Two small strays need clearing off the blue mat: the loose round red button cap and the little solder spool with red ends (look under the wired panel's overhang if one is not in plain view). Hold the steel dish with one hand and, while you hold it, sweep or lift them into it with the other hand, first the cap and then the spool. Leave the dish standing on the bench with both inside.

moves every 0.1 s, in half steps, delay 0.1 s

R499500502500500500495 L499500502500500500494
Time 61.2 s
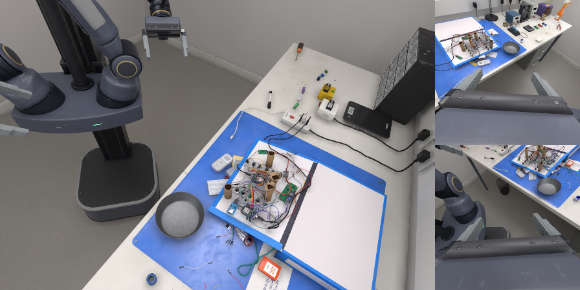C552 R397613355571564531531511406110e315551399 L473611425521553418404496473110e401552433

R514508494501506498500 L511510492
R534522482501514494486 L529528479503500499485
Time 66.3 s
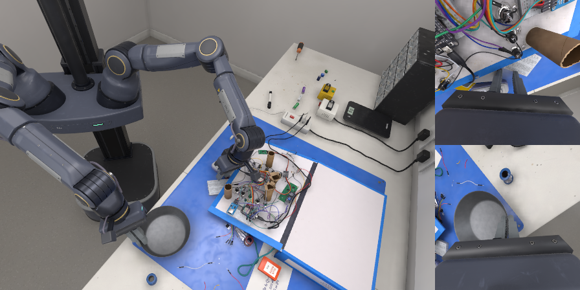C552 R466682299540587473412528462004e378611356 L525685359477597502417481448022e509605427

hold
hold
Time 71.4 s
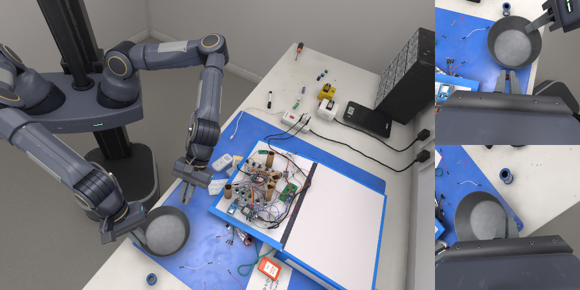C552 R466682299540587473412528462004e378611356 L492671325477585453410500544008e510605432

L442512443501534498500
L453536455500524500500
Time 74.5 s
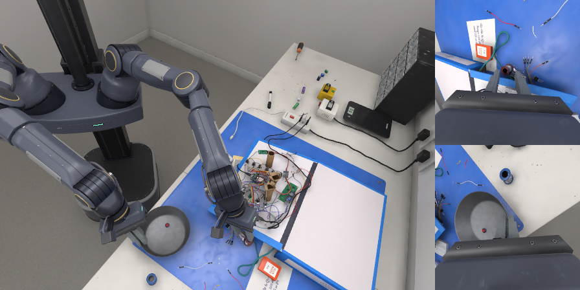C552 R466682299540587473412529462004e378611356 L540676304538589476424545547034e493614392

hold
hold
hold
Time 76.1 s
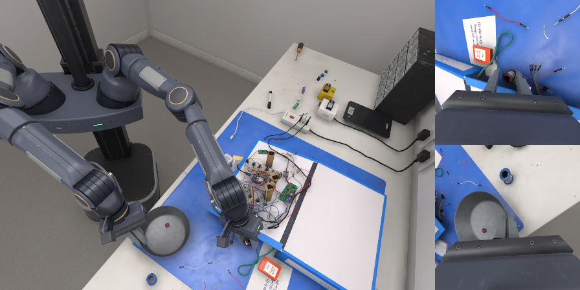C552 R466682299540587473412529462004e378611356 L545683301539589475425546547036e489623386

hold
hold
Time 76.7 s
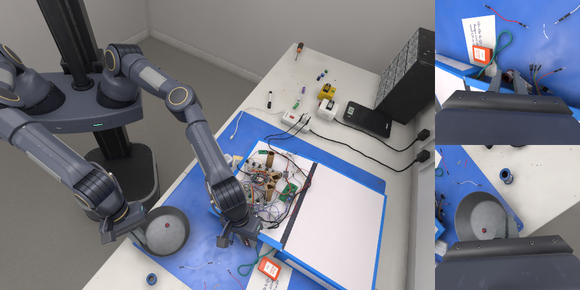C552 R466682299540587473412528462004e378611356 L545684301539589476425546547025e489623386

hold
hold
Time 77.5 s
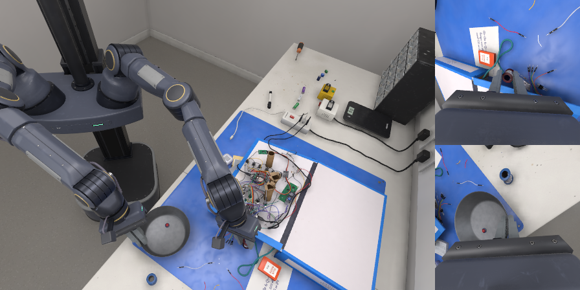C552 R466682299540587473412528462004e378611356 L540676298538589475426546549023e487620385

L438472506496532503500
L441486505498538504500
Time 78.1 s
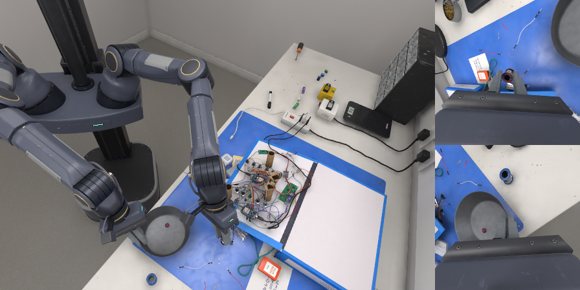C552 R466682299540587473412528462004e378611356 L522670299524588460447547571023e497608399

L450494505498536504500
L449492507496538503500
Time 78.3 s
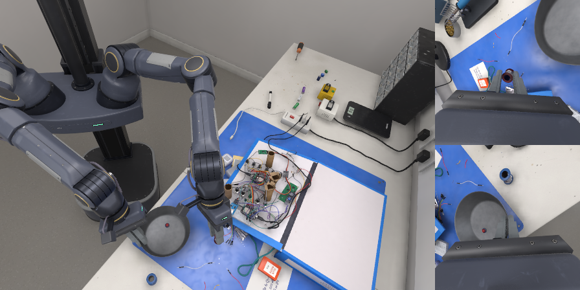C552 R466682299540587473412528462004e378611356 L517670300517588456457547577023e499608403

L449492507496538503500
L451494508496536503500
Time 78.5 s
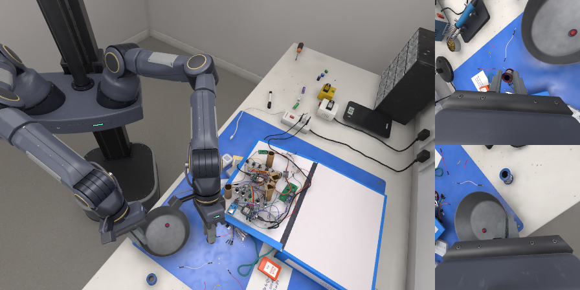C552 R466682299540587473412528462004e378611356 L512669300510588453467548582023e501608405

L447494506498536504500
L449494507498536504500
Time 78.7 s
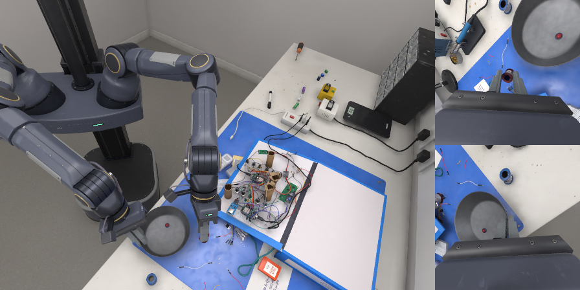C552 R466682299540587473412528462004e378611356 L507669301503587451478548585023e502609407

L448494509496538503500
L448494509496538503500
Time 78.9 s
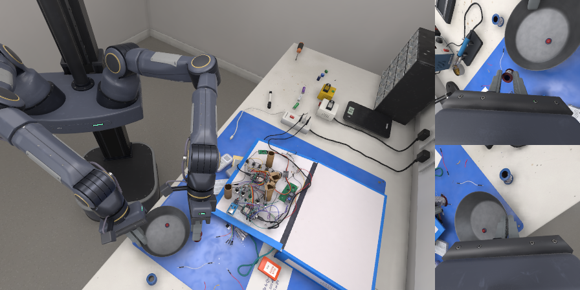C552 R466682299540587473412528462004e378611356 L502668302495587451489549587023e503610409

L448496509496538503500
L444504507496538503500
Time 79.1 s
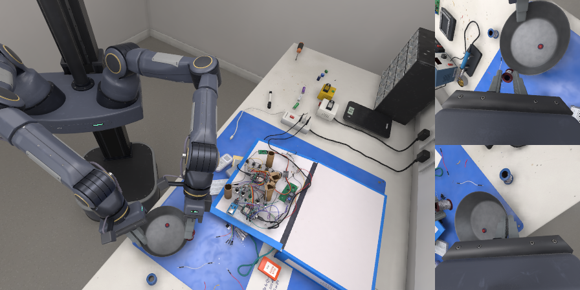C552 R466682299540587473412528462004e378611356 L497668302488586451500550587023e504611410

L447516506496536503500
L460538499498524504500
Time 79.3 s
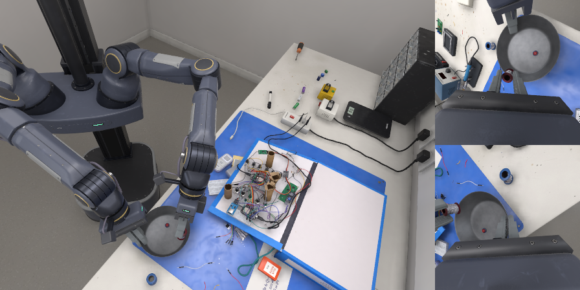C552 R466682299540587473412528462004e378611356 L491669303480585452512551585023e505614410

L471558494499514502500
L483560493
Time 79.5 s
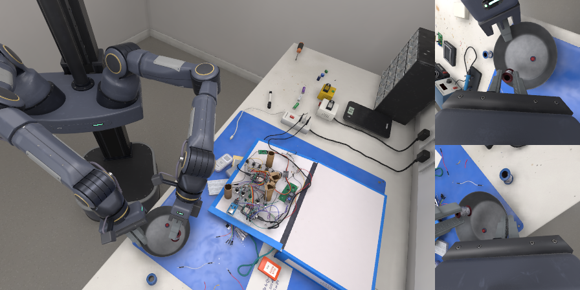C552 R466682299540587473412528462004e378611356 L487674303475585453518552584023e505617409

L493544496500500500519
L498524499
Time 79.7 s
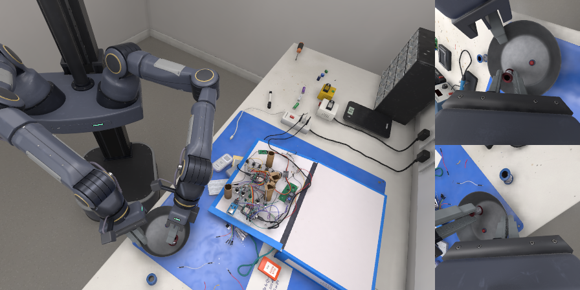C552 R466682299540587473412528462004e378611356 L486680302474585453519552583023e505622407

hold
hold
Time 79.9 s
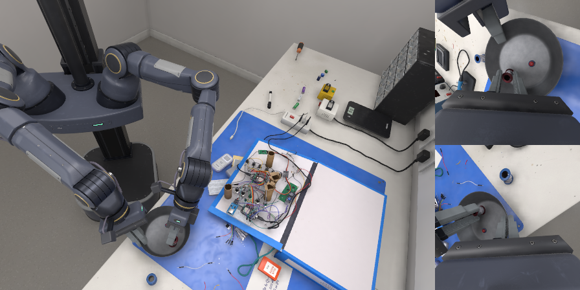C552 R466682299540587473412528462004e378611356 L486681302474585453519552583027e505623407

hold
hold
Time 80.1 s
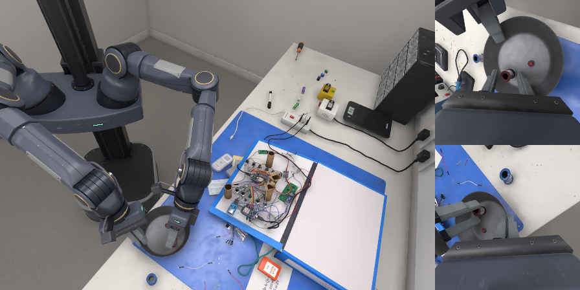C552 R466682299540587473412529462004e378611356 L486682302475585453519552584042e505623407

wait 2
R495502502501502503532 L503476508
L505450516
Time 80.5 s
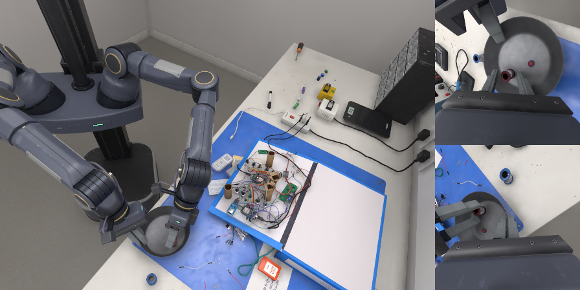C552 R466682299540587473412528462004e378611356 L486682302474585454519551584042e505623407

L509426525
R497500501500500500500 L509414534500502500508
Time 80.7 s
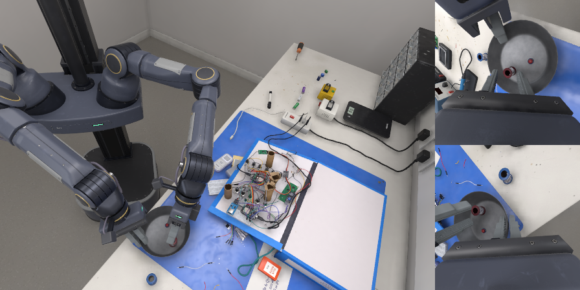C552 R466683299539588473411528463016e378611356 L487676304475585453519552584042e505621409

L510412546
R495492504 L511416556500500500514
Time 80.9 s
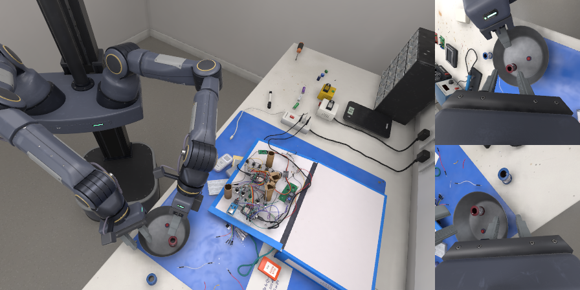C552 R466683299539588473411528463036e379611356 L489666307474585453519552583042e506616412

R485472510e489468503 L511424560
R473448517498500499507 L511428557500500500503
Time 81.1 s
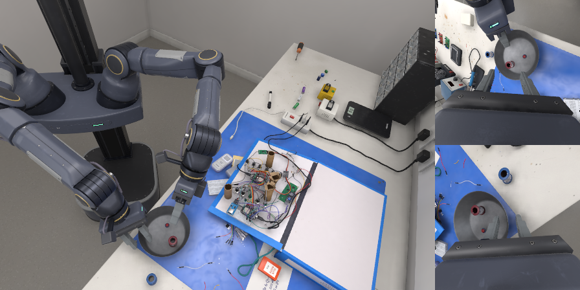C552 R466682299539588473411528463036e378611356 L490658313475585453519552583056e507610418

R458426528 L507440547
R443420536500500500519 L503458533
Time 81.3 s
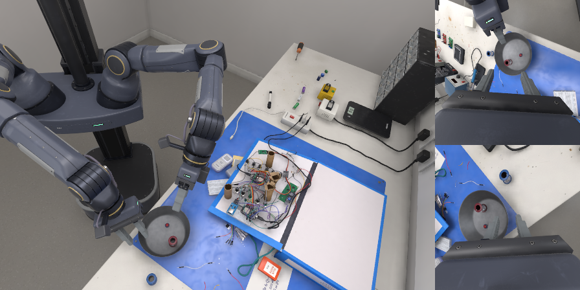C552 R463676301539588472412528462038e376604356 L491651319475585453519552583060e508606424

R430422538 L500478518
R428430539502500501505
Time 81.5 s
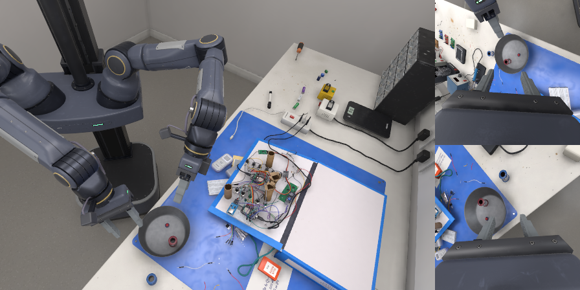C552 R456667305539587472412528462055e369594357 L492647322474585453519552583060e508603427

R439442534
R453456525
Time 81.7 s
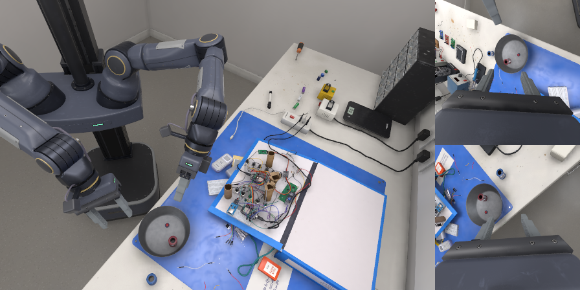C552 R449660309539588472411528463060e361585359 L492647322474585453519552583060e508603428

R476478515
hold
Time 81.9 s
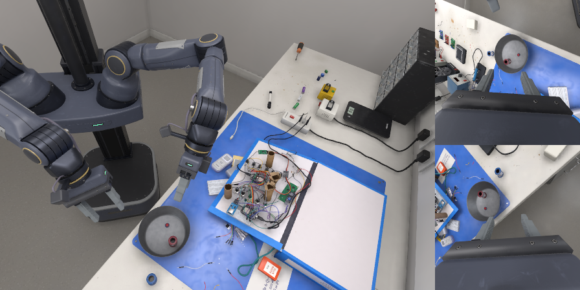C552 R445657311539588472411528463060e356580360 L492647322474585453519552583060e508603428

hold
hold
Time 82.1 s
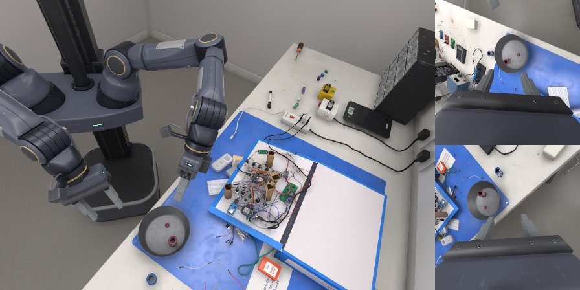C552 R445656311539588472411528463060e355579361 L492647322474585453519552583060e508603428

hold
hold
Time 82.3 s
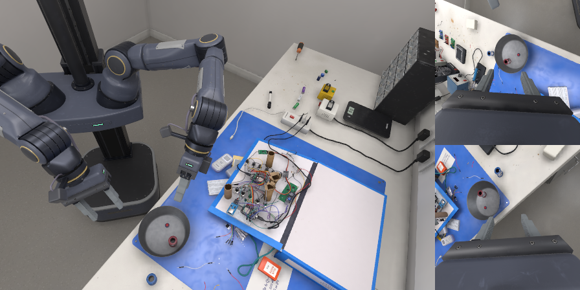C552 R445656311539588473411528463060e355579360 L492647322474585453519552583060e508603428

hold
hold
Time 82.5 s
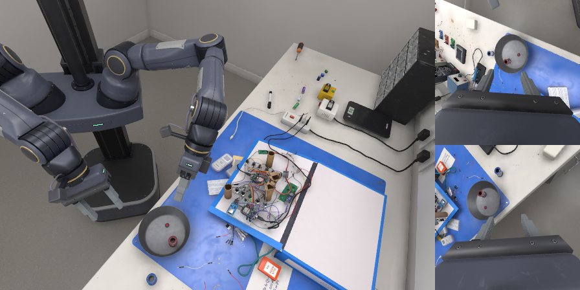C552 R445656311539588473411528463060e355579360 L492647322474585453519552583060e508603428

hold
hold
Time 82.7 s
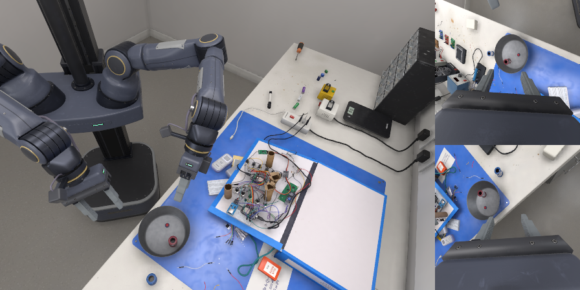C552 R445657311539588473411528463060e355579360 L492647322474585453519552583060e508603428

hold
hold
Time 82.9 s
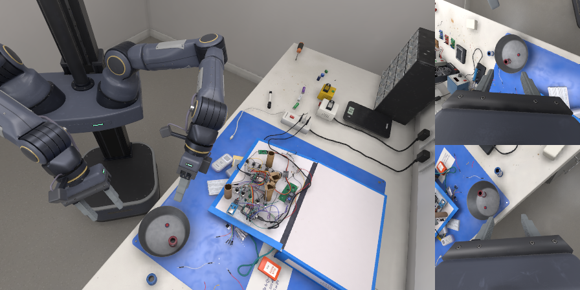C552 R445657311539588473411528463060e355579360 L492647322474585453519552583060e508603428

done
